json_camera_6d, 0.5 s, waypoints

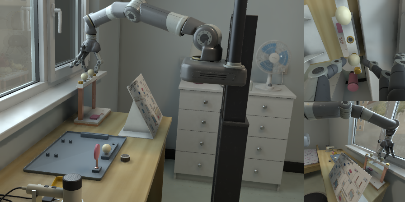R -365 -192 2156, -6 97 24, -92 -15 36, 46, tips 0 -36 176, 30 119 162, 0 34 178, -30 122 159. Base. Camera 653, 5 -97 -25
{"arm": {"position": [-0.365, -0.192, 2.156], "rotation": [-0.386, 0.204, -0.899, -0.921, -0.145, 0.362], "gripper": 0.046, "thumb": [0.000, -0.036, 0.176], "index": [0.030, 0.119, 0.162], "middle": [0.000, 0.034, 0.178], "ring": [-0.030, 0.122, 0.159]}, "base": [0.000, 0.000, 0.000]}

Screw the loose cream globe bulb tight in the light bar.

{"arm": {"position": [-0.364, -0.192, 2.156], "rotation": [0.587, 0.229, -0.777, -0.808, 0.108, -0.579], "gripper": 0.047, "thumb": [0.000, -0.036, 0.176], "index": [0.030, 0.124, 0.156], "middle": [0.000, 0.033, 0.178], "ring": [-0.030, 0.126, 0.156]}, "base": [0.000, 0.000, 0.000]}
